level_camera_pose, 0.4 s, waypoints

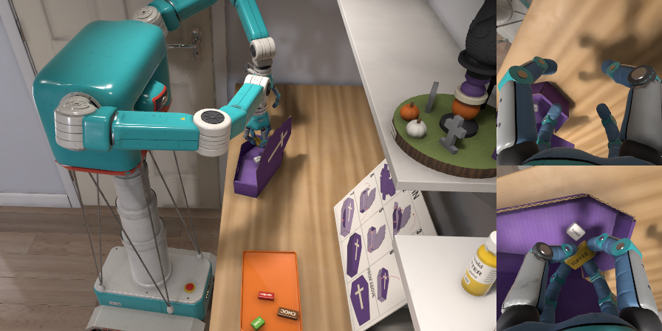R 35 900 1151, 3 100 9, 87 -7 48, 15, tips 0 -13 123, 22 0 123, 0 16 123, -23 0 123. L 55 879 1332, 2 100 0, 12 0 99, 70, tips 0 42 123, 41 0 124, 0 -42 123, -42 0 123. Base. Camera 998, 0 66 75, 100 -1 0
R509725538503600509587493548015t500500500i500500500m500500500r500500500 L514720583502600500512500599070t500500500i500500500m500500500r500500500 B500500500

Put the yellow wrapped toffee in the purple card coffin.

R513742545503599510589493546000t500509495i487499495m500488494r513499495 L514720583501600500512500599070
